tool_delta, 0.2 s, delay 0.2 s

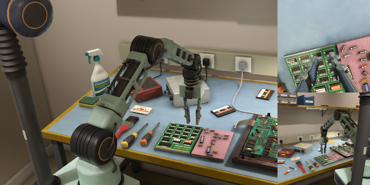R 146 928 1474, 0 100 0, 92 0 -39, 30. Base. Camera 1815, -5 46 89, 99 10 0

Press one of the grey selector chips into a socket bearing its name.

R493589500500500498500 B500500500
